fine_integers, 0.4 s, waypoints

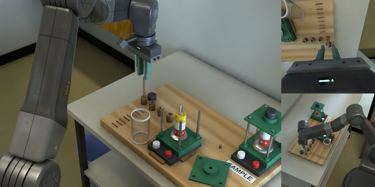R 607 219 155, -1 0 -100, -1 100 0, 24. Base. Camera -182 -663 946, 53 60 -59, 75 -66 0
60663,21913,15526,109,-31360,-10,2392,0,0,0

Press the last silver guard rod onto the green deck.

60607,21903,11144,112,-31371,-19,2392,-3,20,0
